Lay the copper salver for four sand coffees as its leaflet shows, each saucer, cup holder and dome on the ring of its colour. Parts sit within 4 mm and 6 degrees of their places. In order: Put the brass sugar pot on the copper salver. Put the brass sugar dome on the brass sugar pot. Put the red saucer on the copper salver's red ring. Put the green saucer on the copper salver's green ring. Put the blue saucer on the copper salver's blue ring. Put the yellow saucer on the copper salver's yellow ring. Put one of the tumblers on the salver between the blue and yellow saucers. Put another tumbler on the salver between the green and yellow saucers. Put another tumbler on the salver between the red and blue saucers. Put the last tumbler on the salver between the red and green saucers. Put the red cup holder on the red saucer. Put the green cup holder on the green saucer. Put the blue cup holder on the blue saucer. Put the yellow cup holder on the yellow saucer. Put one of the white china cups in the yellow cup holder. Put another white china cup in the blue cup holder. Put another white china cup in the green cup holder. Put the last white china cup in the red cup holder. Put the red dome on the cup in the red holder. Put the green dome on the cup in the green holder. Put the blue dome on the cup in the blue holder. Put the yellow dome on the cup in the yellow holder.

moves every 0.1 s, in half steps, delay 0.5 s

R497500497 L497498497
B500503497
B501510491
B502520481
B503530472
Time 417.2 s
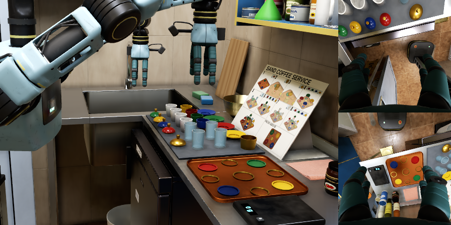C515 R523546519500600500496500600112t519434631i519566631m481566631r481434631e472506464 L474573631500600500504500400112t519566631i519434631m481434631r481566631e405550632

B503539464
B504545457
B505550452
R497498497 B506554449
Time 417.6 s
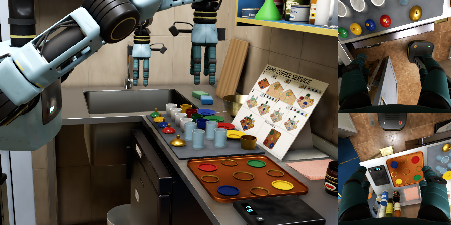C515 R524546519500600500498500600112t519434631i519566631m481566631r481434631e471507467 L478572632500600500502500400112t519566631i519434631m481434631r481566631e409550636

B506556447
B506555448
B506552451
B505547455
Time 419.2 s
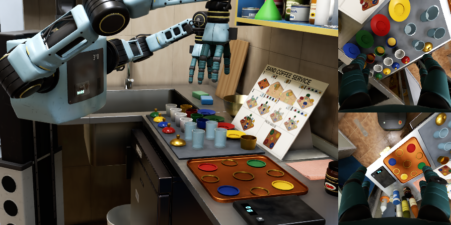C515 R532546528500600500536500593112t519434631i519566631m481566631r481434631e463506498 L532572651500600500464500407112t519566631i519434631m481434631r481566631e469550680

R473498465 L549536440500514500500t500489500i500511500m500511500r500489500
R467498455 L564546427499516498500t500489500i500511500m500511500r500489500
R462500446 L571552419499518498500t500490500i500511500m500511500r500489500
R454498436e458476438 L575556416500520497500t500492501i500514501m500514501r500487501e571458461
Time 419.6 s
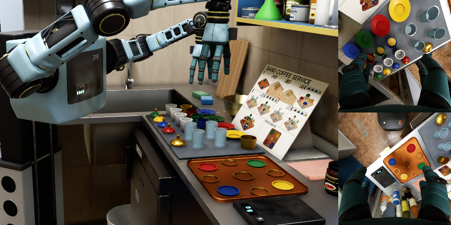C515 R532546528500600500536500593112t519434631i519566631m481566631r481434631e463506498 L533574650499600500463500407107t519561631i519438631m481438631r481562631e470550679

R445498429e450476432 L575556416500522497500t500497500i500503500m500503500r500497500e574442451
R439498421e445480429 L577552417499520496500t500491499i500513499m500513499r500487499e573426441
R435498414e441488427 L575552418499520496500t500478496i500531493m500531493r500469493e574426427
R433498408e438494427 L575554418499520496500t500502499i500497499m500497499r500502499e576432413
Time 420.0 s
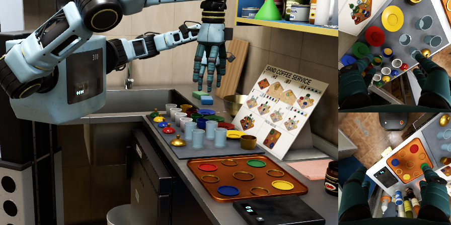C515 R528546522500600500536500593112t519434631i519566631m481566631r481434631e459503489 L544581639499600500455499411078t519546631i519452631m481452631r481548631e480546676

R431498406e434498428 L576556420499520496500i500488500m500488500e574440398
R430500405e431504430 L573556423499518496500t500513501e570456391
R430500405e430510433 L567554430499516496500e563482397
R430498405e433514439 L549548446499512496500
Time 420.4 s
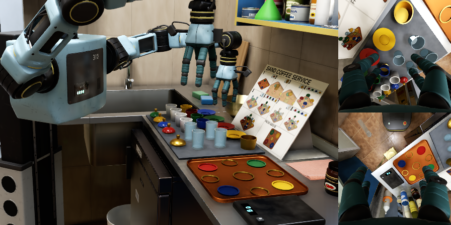C515 R519546509501600500536500593112t519434631i519566631m481566631r481434631e449499476 L557591625498600500444499417049t519534631i519469631m481469631r481531631e493535666

R433498408 L530542464498510494500
R436498415e444532443 L514528483
R439498421e449538446
R445498429e455536456 L500504497499500498500
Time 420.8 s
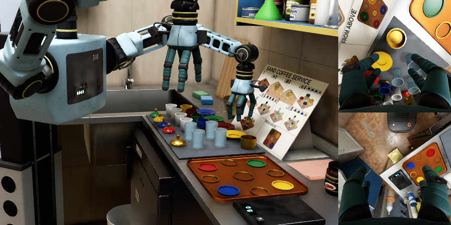C515 R508546493501600500536499593112t519434631i519566631m481566631r481434631e436499463 L570601612498600501436499423068t519543631i519458631m481458631r481541631e506527648

R453500435e460528468
R461500444
R468498456
R476498468
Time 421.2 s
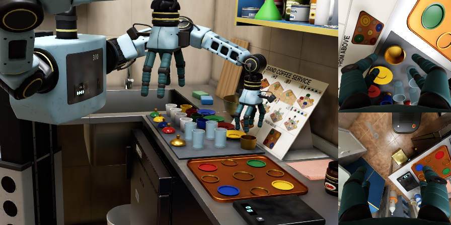C515 R497546478501600501536499593112t519434631i519566631m481566631r481434631e425504453 L575607607500600500432500426069t519543631i519457631m481457631r481542631e510528642

R483498480
hold
R495500497
hold
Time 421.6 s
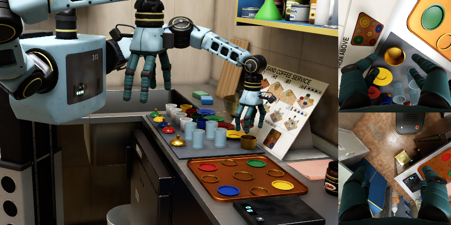C515 R490546468500600501536499593112t519434631i519566631m481566631r481434631e418508448 L575607607500600500433500426069t519543631i519457631m481457631r481542631e510529642

R497500500
hold
hold
hold
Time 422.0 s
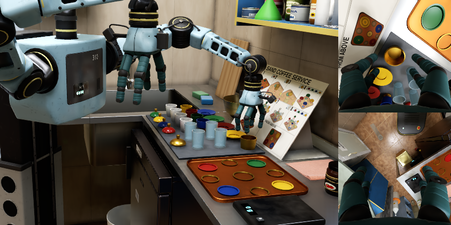C515 R488546465500600500536500593112t519434631i519566631m481566631r481434631e416510447 L575607607500600500433500426069t519543631i519457631m481457631r481542631e510529642

hold
R496498501 L496496501
hold
hold
L496498501
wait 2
L497526500t500495500i500506500m500506500r500494500
L499554498
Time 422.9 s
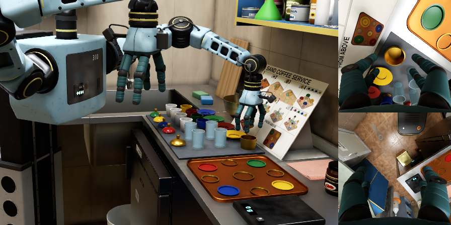C515 R488546465500600500536500593112t519434631i519566631m481566631r481434631e416510446 L574606607500600500433500426069t519543631i519457631m481457631r481542631e510529642

L499566498t500495500e518518475
L500558500t500495500i500505500m500505500r500495500e513512476
L498536501t500495500i500505500m500505500r500495500
L497520500t500495500i500505500m500505500r500495500
Lt500495500i500505500m500505500r500495500
Lt500495500i500505500m500505500r500495500
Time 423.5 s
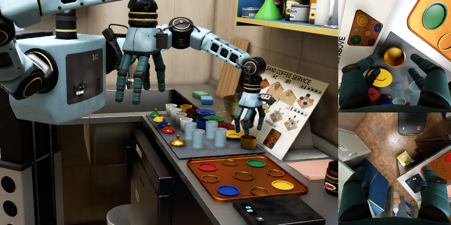C515 R488546465500600500536500593112t519434631i519566631m481566631r481434631e416510446 L574612607500600500433500426061t519539631i519462631m481462631r481538631e511531641

Lt500495500i500505500m500505500r500495500
R497500500 Lt500500501i500500501m500505500r500495500
Lt500498500i500503500m500503500r500497500
Lt500495499i500509499m500508499r500493499
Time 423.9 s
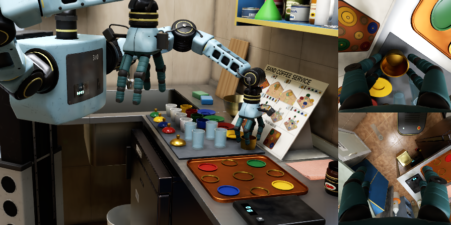C515 R488546465500600500536500593112t519434631i519566631m481566631r481434631e416510446 L575619607500600500433500426050t519533631i519467631m481467631r481533631e512532639

Lt500491497i500514496m500513497r500488497
L498496501t500491498i500514497m500514497r500487497
L496484501m500513497r500487497
L494466502
L488436505
L479412510
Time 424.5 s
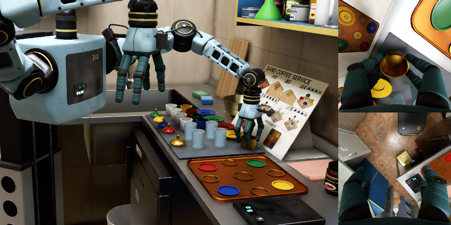C515 R488546465500600500536500593112t519434631i519566631m481566631r481434631e416510446 L575619607500600500433500426043t519529631i519470631m481471631r481529631e512532639

L462396517
L445394525
L426402533
L411412541e432486584
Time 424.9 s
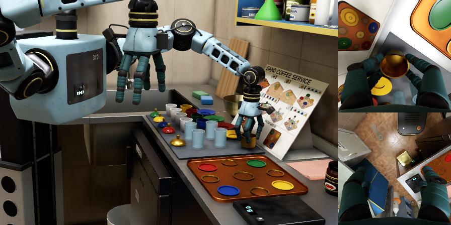C515 R488546465500600500536500593112t519434631i519566631m481566631r481434631e416510446 L574614607500600500433500426042t519529631i519470631m481471631r481529631e511529640

L400426545
L392438549
L392452549
L398466544
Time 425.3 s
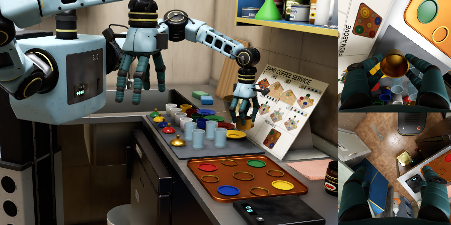C515 R488546465500600500536500593112t519434631i519566631m481566631r481434631e416510446 L566597611501600499432500426042t519529631i519470631m481471631r481528631e503521650

L419480534
L441492523
L466498513
hold
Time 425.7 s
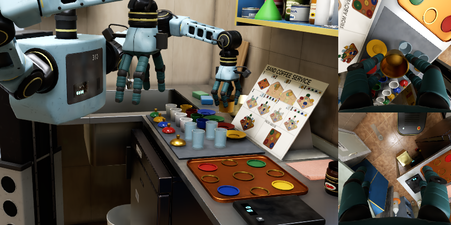C515 R488546465500600500536500593112t519434631i519566631m481566631r481434631e416510446 L549585619502600499433500426042t519529631i519470631m481471631r481528631e488526667

hold
hold
hold
L496498501
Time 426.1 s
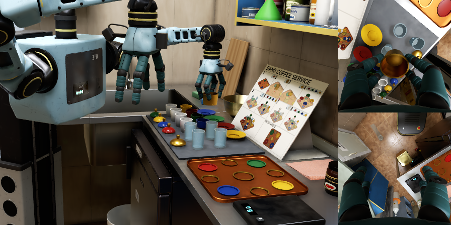C515 R488546465500600500536500593112t519434631i519566631m481566631r481434631e416510446 L538583623501600499432500426042t519529631i519470631m481471631r481528631e482541674

hold
Le499486498
Le496474498
Le495462497
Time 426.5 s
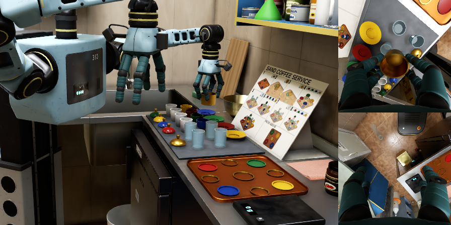C515 R488546465500600500536500593112t519434631i519566631m481566631r481434631e416510446 L538583623500600500433500426042t519529631i519470631m481471631r481528631e482541674

L490500506e487474503
L476508512e478496511
L459518516e462484514
L446530522e441452513
L441538523
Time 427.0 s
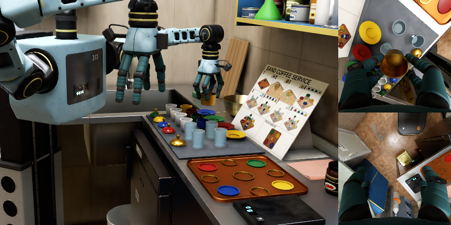C515 R488546465500600500536500593112t519434631i519566631m481566631r481434631e416510446 L538583623500600500432500426042t519529631i519470631m481471631r481528631e481538674

L449538517
L469530500
L492518481
L513510453
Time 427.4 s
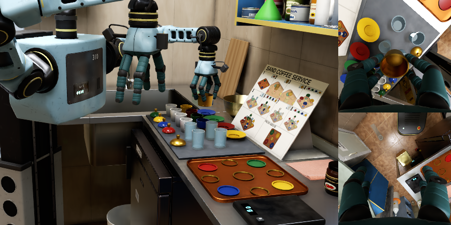C515 R488546465500600500536500593112t519434631i519566631m481566631r481434631e416510446 L533586626500600500432500426042t519529631i519470631m481471631r481528631e475533676

L526506426
L537508404e619710455
L543510390e625704418
L546508378e622642390
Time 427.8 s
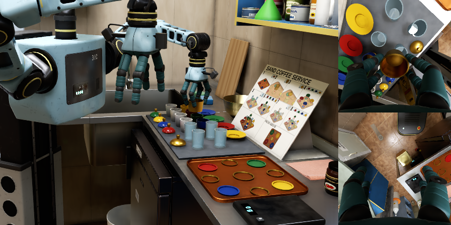C515 R488546465500600500536500593112t519434631i519566631m481566631r481434631e416510446 L527592626500600500433500426042t519529631i519470631m481471631r481528631e470528677

L547506369e609572387
L545506368e595532389
L547506369
L546508372
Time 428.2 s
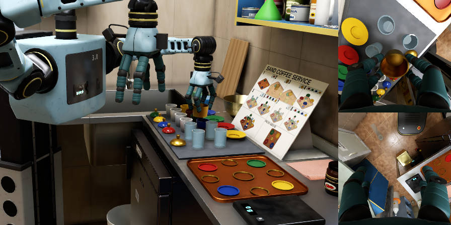C515 R488546465500600500536500593112t519434631i519566631m481566631r481434631e416510446 L533593613499600499433499426042t519529631i519470631m481471631r481528631e487556671

L548512373
L547516376
L547522376e541484390
L546530378e536462397
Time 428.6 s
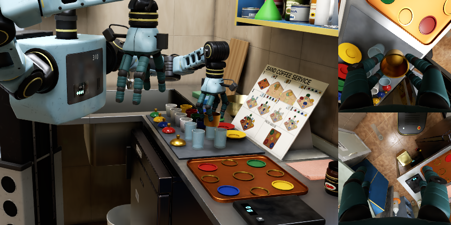C515 R488546465500600500536500593112t519434631i519566631m481566631r481434631e416510446 L542595590499600500433499426042t519529631i519470631m481471631r481528631e504566652

L545538383e529460395
L542552394
L537566411
L528572434
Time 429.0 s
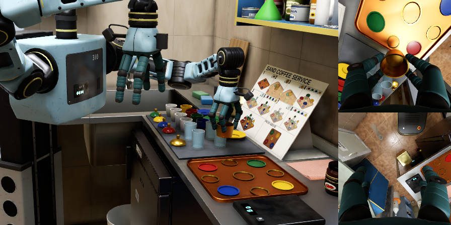C515 R488546465500600500536500593112t519434631i519566631m481566631r481434631e416510446 L550598569498600500433499426042t519529631i519470631m481471631r481528631e514568631

L517566462
L509548482
hold
L501510502
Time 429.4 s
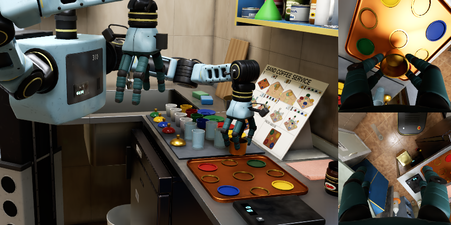C515 R488546465500600500536500593112t519434631i519566631m481566631r481434631e416510446 L558607550498600501433499426042t519529631i519470631m481471631r481528631e517563613

hold
hold
hold
hold
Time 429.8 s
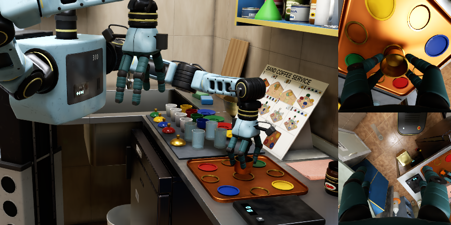C515 R488546465500600500536500593112t519434631i519566631m481566631r481434631e416510446 L560616544499600500433500426042t519529631i519470631m481471631r481528631e516566607

hold
L498498504
hold
L498498504
hold
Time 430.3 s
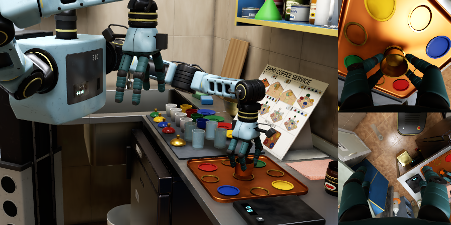C515 R488546465500600500536500593112t519434631i519566631m481566631r481434631e416510446 L560617544500600500433500426042t519529631i519470631m481471631r481528631e516566607

hold
L500506503
L501514504
L501516504
L500514503
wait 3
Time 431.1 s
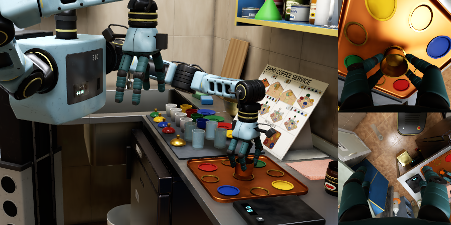C515 R488546465500600500536500593112t519434631i519566631m481566631r481434631e416510446 L561618545500600500433500426042t519529631i519470631m481471631r481528631e516566608

hold
Lt500496500i501507499m501506499r501494499
Lt500499500i500499500m500499500r500499500
Lt500502500i500498500m500498500r500502500
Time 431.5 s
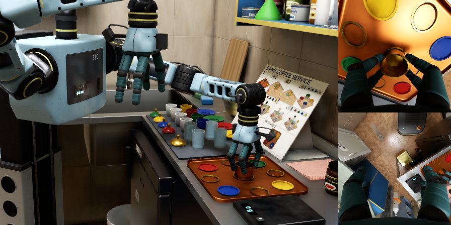C515 R488546465500600500536500593112t519434631i519566631m481566631r481434631e416510446 L561620545500600500433500426042t519529631i519470631m481471631r481528631e516567607

Lt500504500i500496500m500496500r500504500
Lt500506500i500495500m500494500r500507500
hold
Li500498500m500497500
Lr500501500
L497492503
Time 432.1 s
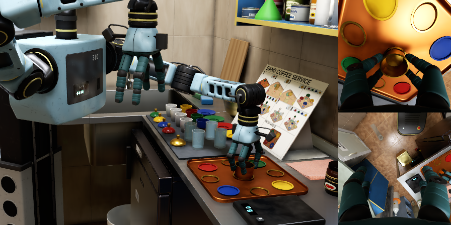C515 R488546465500600500536500593112t519434631i519566631m481566631r481434631e416510446 L561620545500600500433500426046t519531631i519468631m481469631r481530631e516567607

L497476503
L492454509
L484432521501502502500
L468426543
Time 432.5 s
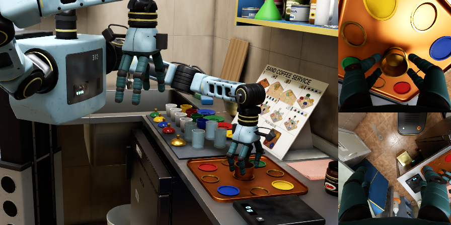C515 R488546465500600500536500593112t519434631i519566631m481566631r481434631e416510446 L561620545500600500433500426055t519536631i519464631m481464631r481536631e516567607

L447434568503504503500
L433454591504504505500
L421472605505504506500e489490608
L417486609506502508500e479490615
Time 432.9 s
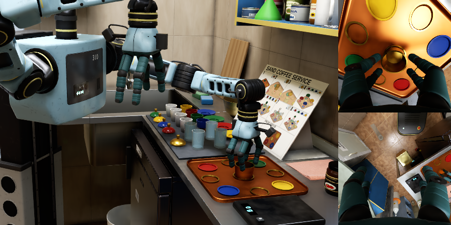C515 R488546465500600500536500593112t519434631i519566631m481566631r481434631e416510446 L560613546500600500432500426055t519536631i519464631m481464631r481536631e517565610

L415492611506502508500
L416496608506504508500
L416498608506504508500
L416498608506504508500
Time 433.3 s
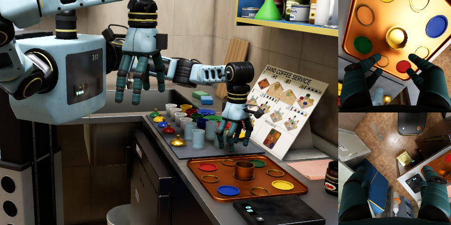C515 R488546465500600500536500593112t519434631i519566631m481566631r481434631e416510446 L550604559500600501431501428055t519536631i519464631m481464631r481536631e516563626

L417498609505504509500
L417496609505504509500
L416496608506504508500
L417500606506504508500
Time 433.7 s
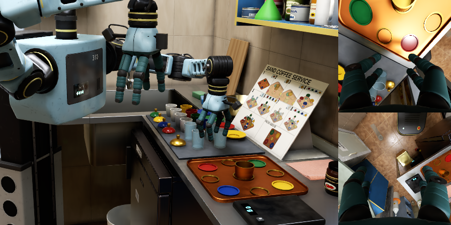C515 R488546465500600500536500593112t519434631i519566631m481566631r481434631e416510446 L536603577497600504429501429055t519536631i519464631m481464631r481536631e510562645

L420502601506504508500
L432510586
L449518564504502505500
L468520537
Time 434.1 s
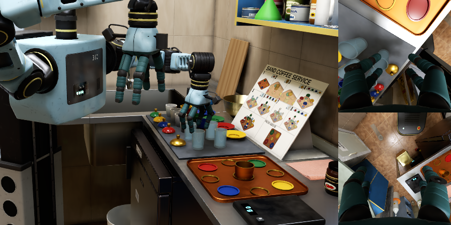C515 R488546465500600500536500593112t519434631i519566631m481566631r481434631e416510446 L522603596494600507428500431055t519536631i519464631m481464631r481536631e497557663

L484512519503500503500
hold
hold
L497500500
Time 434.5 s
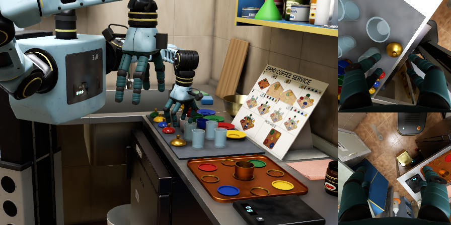C515 R488546465500600500536500593112t519434631i519566631m481566631r481434631e416510446 L510604611492599509426500432055t519536631i519464631m481464631r481536631e482548675

R496498501
Lt500495500i500505500m500505500r500495500
L499504498
L499508498t500495500i500505500m500505500r500495500
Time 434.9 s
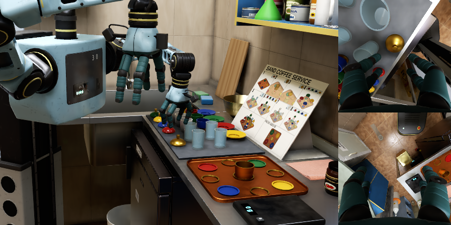C515 R488546465500600500536500593112t519434631i519566631m481566631r481434631e416510446 L508606613491599510426500432055t519536631i519464631m481464631r481536631e479547676

L499510498t500495500i500505500m500505500r500495500
Lt500495500i500505500m500505500r500495500
L498506501t500495500i500505500m500505500r500495500
L498508501t500495500i500505500m500505500r500495500
L498524501t500495500i500505500m500505500r500495500
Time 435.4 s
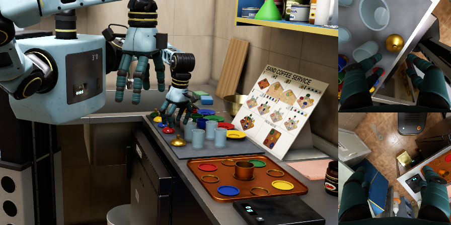C515 R488546465500600500536500593112t519434631i519566631m481566631r481434631e416510446 L508606613491599510426500432048t519532631i519468631m481468631r481532631e480547676

L497540500t500495500i500505500m500505500r500495500
L497546500t500495500i500505500m500505500r500495500
L497542500t500495500i500505500m500505500r500495500
L497528500t500495500i500505500m500505500r500495500
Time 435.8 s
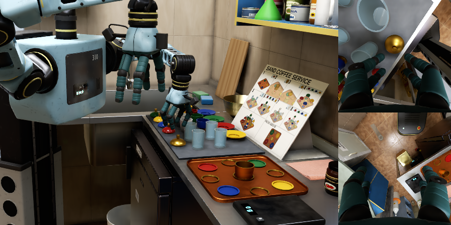C515 R488546465500600500536500593112t519434631i519566631m481566631r481434631e416510446 L508608613491599510426500432037t519526631i519473631m481473631r481527631e480547676

L497516500t500495500i500505500m500505500r500495500
Lt500495500i500505500m500505500r500495500
L498502501t500495500i500505500m500505500r500495500
Lt500495500i500505500m500505500r500495500
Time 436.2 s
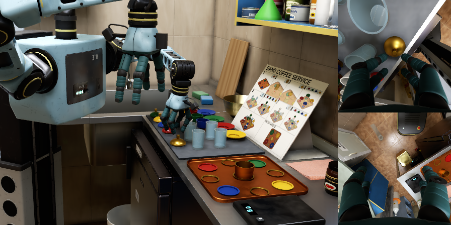C515 R488546465500600500536500593112t519434631i519566631m481566631r481434631e416510446 L508614613490599510426500432025t519520631i519479631m481479631r481521631e481549675

Lt500499500i500505500m500505500r500495500
Li500501500m500505500r500495500
Li500500499m500505500r500495500
Lm500505500r500495500
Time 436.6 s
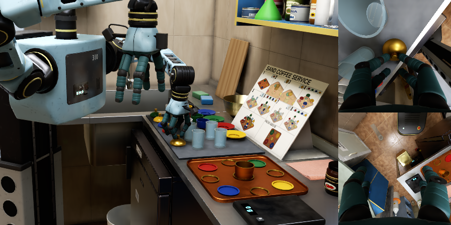C515 R488546465500600500536500593112t519434631i519566631m481566631r481434631e416510446 L508617613491599510426500432013t519513631i519485631m481485631r481515631e481549675

Lm500505500r500495500
Lt500496498i500507498m500504498r500496498
Lt500493497i500512496m500508495r500492495
Lt500491496i500515494m500511493r500489493
